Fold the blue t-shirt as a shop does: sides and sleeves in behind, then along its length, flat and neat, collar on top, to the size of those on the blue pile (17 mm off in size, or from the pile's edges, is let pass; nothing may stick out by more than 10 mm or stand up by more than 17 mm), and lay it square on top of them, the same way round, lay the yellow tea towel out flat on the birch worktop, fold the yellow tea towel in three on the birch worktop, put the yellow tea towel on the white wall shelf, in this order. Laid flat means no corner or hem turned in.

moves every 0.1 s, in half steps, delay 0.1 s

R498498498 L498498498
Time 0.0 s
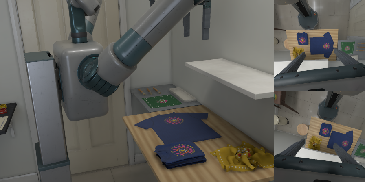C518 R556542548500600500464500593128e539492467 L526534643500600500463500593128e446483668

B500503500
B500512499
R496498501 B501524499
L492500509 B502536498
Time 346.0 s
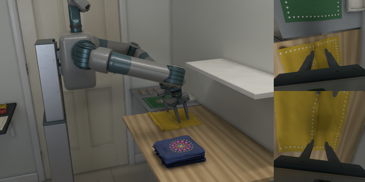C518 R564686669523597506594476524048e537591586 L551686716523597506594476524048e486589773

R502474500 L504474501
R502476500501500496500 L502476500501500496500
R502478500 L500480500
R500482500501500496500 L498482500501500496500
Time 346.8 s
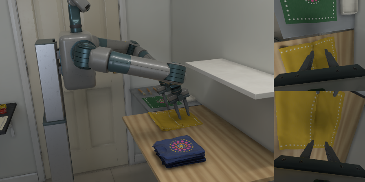C518 R565681669527596507593472524048e537588584 L552681716527596507593472524048e485586775

R494498497500500502503 L496498497500500502503
R491498496499500504509 L492498497499500504509
R487498495499500506500 L489498494499500506500
R483498495499500508509 L485498493499500508508
R481498494498500510500 L483498493498500510500
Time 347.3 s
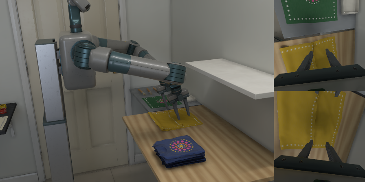C518 R564681669525597507593474524057e537588584 L551681716525597506594474524057e486585775

R477500494498500512510 L479500490498500510511
R475502493498500512500 L477502490496500511500
R473504493495500513511 L476502489495500513511
R471504493495500513500 L475504491495500515500
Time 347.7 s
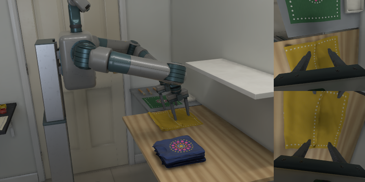C518 R560681668519598506595480525076e537588584 L548681715520598505595480524076e486585775

R471506493495500515504 L473506491495500515503
R471510493495500515500e500502510 L473512491497500516500e508502489
R473516493497500516500 L471516491497500516503
R475522493497500516500 L473522491497500516500
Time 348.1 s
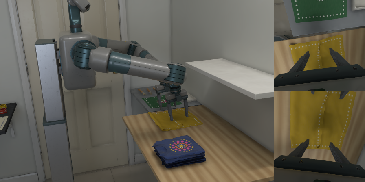C518 R556683667511599503596489525091e537588585 L544682713511599503596489525090e486586774

R477526492497500516503 L477526494495500515500
R483528495495500513500 L482528497495500513500
R489528496496500509500 L488528498498500510500
R494528499 L494528499499500506500
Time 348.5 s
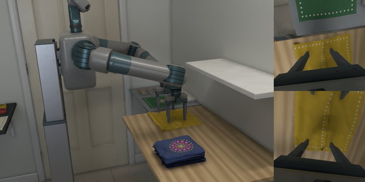C518 R552687666502600501597498525094e537590586 L540687712502600500597498525093e487588772

R494526499499500504500 L496526499
R496522499 L496522499
R498516500 L496516497
L498508500500500500500
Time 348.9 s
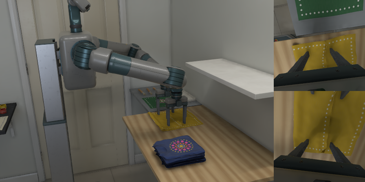C518 R552692666499600500597501525094e536593588 L540691712499600500597501525093e487591771

hold
hold
hold
R494502497500500500504 L496502497500500500505
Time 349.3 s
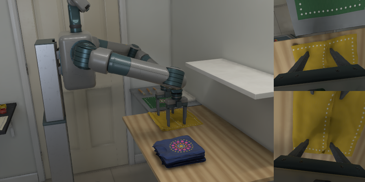C518 R552692666499600500597501525094e536594588 L540692712499600500597501525093e487592770

R492502497500500500508 L492502497500500500509
R491502496 L491502496
R489502496500500502505 L490502498500500500505
R489502496 L488500498
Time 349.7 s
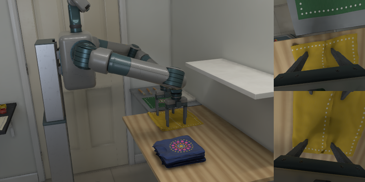C518 R551692666499600500597501525106e536594588 L539692712499600500597501525106e487592771

R489502496500500500505 L490500498500500500506
R489502496 L488502498
R489502496500500500505 L490502498500500500505
R489502496 L488500498
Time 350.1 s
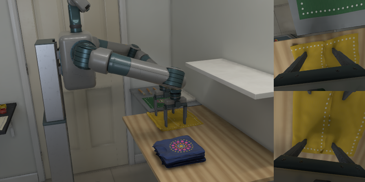C518 R550692665499600500597501525116e536594587 L538692712499600500597501525117e487592771

R489502496500500502506 L490500498500500500505
R491502496 L490500498
R491502496500500500504 L492502499500500500504
L492500499
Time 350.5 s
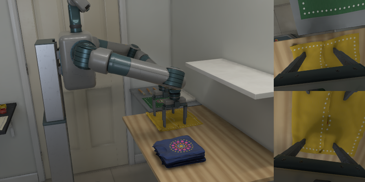C518 R549692665499600501597501525126e536594586 L537692711499600500597501525126e486592772

hold
R494502497
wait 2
R496500497 L496498499
R496496497 L496494499
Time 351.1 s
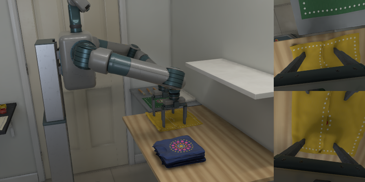C518 R548692665499600501597501525126e536594586 L536692711499600500597501525126e486592772

R496490497 L496490499
R496486497 L498484500
R498482498 L498482500
R498480498 L498480500
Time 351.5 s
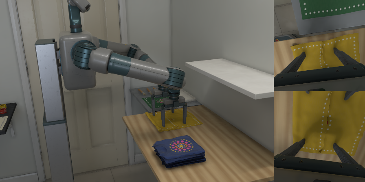C518 R548691665499600500597501525126e536593586 L536691711499600500597501525126e486591772

R500480498 L498480500
R498480498500500498482 L498480500500500498482
R497478495 L496478501
R496478491500500498475 L491478504500500498460e501482506
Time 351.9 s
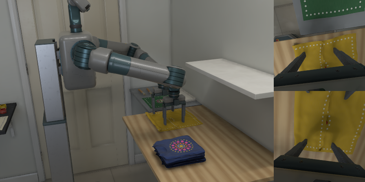C518 R548688664500600501597500525108e536592585 L536688711500600500597500525109e486590773

R493476482 L486476510500500500474e496482511
R488478475500500500474 L479478512500500500473
R487484469 L475484514
R486492467500500500477 L473492515500500500476
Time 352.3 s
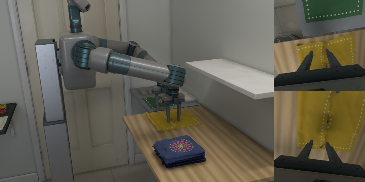C518 R547685662500600501597500525056e537589582 L534684713500600500597500525057e485587775

R486502467 L473502515
R488510467500500498481 L475510516500500498481
R489516472 L477516514
R492518478 L484520511
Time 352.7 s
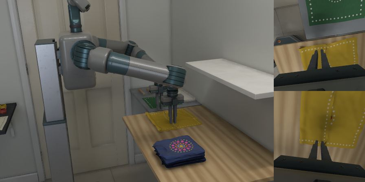C518 R545685656501600501597499525013e536589576 L530685716501600500597499525013e482586779

R494520487 L489520506
R497520493 L495518503
R498518498 L498516502
R498516500 L498516500
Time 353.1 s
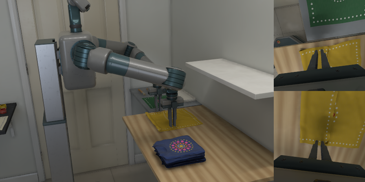C518 R544689654501600501597499525013e535591574 L528688717501600500597499525013e480588780

R498514500 L498516500
R498514500 L498514500
R498512500 L498512500
R498510500500500500505 L498510498500500498505
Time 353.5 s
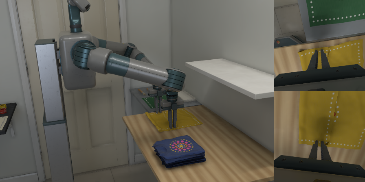C518 R544691654501600501597499525013e535593575 L528691717501600500597499525013e480590780

R502506500 L502506498
R506502501500500500506 L506502501500500500506
R508502501 L510502502
R510502502500500498506 L510500502500500500506
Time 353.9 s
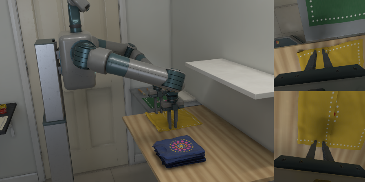C518 R545692654501600501597499525024e535593575 L529692717501600500597499525024e480591779

R510502502 L510500502
R510502502500500498507 L510500502500500498507
R510502502 L510500502
R508502501500500500507 L508500501500500500507
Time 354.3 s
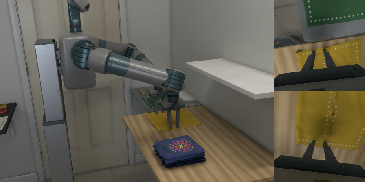C518 R546692655501600501597499525037e535593576 L530692717501600500597499525037e481591779

R510502502 L508500503
R508502501500500500506 L508500503500500500506
R508502501 L509500504
R506502501500500498505 L508500501500500498505
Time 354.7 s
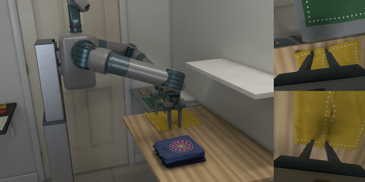C518 R548692655501600501597499525050e535593577 L532692718501600500597499525050e481591778

R506502501 L506500501
R504502501500500498497
hold
hold
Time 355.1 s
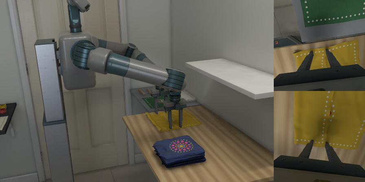C518 R549692655501600501597499525053e535593577 L533692718501600500597499525055e482591778

hold
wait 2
R500496500500500498503 L500494500
R500488500501500496500e504488501 L500486500503500496497
R500478500501500494500 L502476502503498494496e501482506
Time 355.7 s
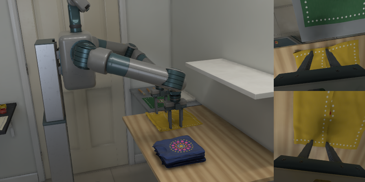C518 R549692656501600501597499525056e535593577 L533692718501600500597499525054e482591778

R500470502503500492493 L502470502501500492497
R505468505504502491500 L507470505502500490500
R517474509504502489494 L513474506502500488493
R530480514503500486500 L528480511505500487500
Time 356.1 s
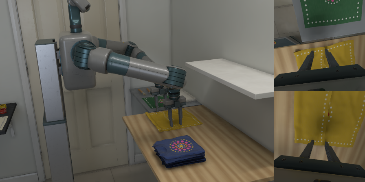C518 R550688656506600502597494525042e536590576 L534688719506600502597494525042e481588780

R543484518503500486495 L538484515505500487496
R547490521503500486500 L545490519505500487500
R547494521504500489497 L545494519502500488496
R543496518504500491500 L541498518502500490500
